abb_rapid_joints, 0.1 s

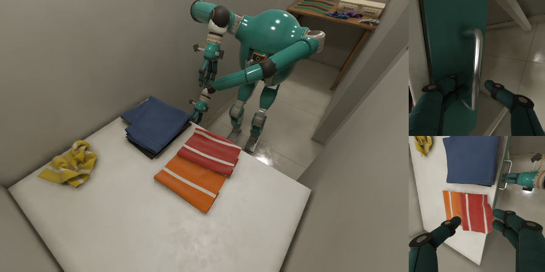R joints 137 46 -83 67 -89 83 46, 690 -82 1049, 44 2 -90, -90 -7 -44, 56, tips 0 -37 145, 12 36 147, -12 35 147. L joints 115 1 -104 46 -128 53 -89, 666 -169 720, 70 -6 -71, -70 7 -71, 27, tips 0 22 146, 12 -21 147, -12 -22 147. Torso joints 368. Base. Camera 1276 247 1490, -57 -31 -76, -51 86 2
T_ROB_R: MoveAbsJ [136.5,46.4,-83.2,66.5,-89.3,82.6,46.5], vmax, fine, tool0;
T_ROB_R: g_MoveTo 55.7;
T_ROB_R: Set_thumb [0.0,-37.1,145.4];
T_ROB_R: Set_index [11.5,35.9,146.5];
T_ROB_R: Set_middle [-11.5,35.5,146.7];
T_ROB_L: MoveAbsJ [114.6,1.0,-104.1,46.2,-128.0,53.4,-89.1], vmax, fine, tool0;
T_ROB_L: g_MoveTo 26.7;
T_ROB_L: Set_thumb [0.0,22.3,145.6];
T_ROB_L: Set_index [11.5,-21.5,146.6];
T_ROB_L: Set_middle [-11.5,-21.5,146.6];
Set_torso [367.6];
Set_base [0.0,0.0,0.0];

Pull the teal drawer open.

T_ROB_R: g_MoveTo 56.0;
T_ROB_R: Set_thumb [0.0,-37.3,145.4];
T_ROB_R: Set_index [11.5,36.2,146.5];
T_ROB_L: MoveAbsJ [113.9,0.0,-104.2,43.8,-127.9,52.3,-90.1], vmax, fine, tool0;
T_ROB_L: g_MoveTo 27.8;
T_ROB_L: Set_thumb [0.0,22.7,145.9];
T_ROB_L: Set_index [11.5,-21.9,146.7];
T_ROB_L: Set_middle [-11.5,-22.3,146.7];
